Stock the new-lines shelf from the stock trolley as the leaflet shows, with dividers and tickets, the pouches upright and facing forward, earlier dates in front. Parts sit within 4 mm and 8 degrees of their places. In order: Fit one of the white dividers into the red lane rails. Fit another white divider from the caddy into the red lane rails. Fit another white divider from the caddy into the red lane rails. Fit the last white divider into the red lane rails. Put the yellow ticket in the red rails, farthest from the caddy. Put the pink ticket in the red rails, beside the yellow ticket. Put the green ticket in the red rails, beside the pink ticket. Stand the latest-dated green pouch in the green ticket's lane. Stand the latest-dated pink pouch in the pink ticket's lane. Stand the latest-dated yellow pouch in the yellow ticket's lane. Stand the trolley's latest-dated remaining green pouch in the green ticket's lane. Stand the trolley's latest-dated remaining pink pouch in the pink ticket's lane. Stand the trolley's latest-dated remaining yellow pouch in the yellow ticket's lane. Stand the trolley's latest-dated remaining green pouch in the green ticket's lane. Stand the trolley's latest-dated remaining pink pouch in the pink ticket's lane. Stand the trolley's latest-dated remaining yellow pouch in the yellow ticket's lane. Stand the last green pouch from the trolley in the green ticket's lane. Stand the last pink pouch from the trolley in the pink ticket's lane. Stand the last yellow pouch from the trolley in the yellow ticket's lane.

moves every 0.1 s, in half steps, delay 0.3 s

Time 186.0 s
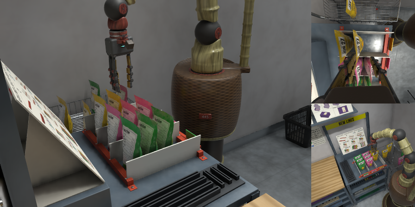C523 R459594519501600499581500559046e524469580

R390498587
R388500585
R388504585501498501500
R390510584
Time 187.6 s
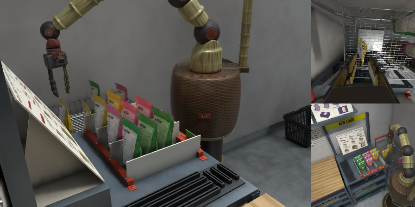C523 R383622575501600499579500561043e474502594

hold
hold
hold
hold
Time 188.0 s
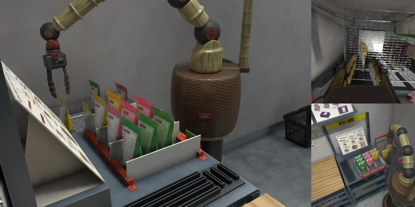C523 R383622575500600500579500561046e474502594

R503516500
R501538501
R501562501
R499568501
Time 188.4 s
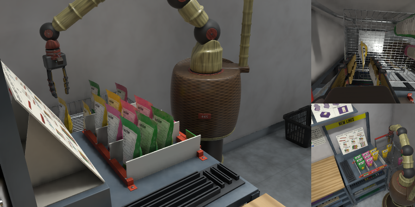C523 R382624575500600500579500561046e474503594

R503574500
R503572500
R504564502
R503556503
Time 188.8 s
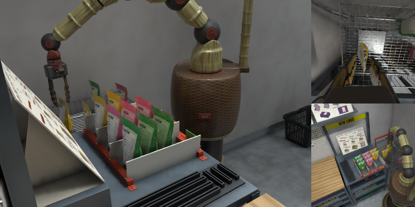C523 R382639575501600500579499561046e469511593

R501544501
R503536503499502501481
R501518501
hold
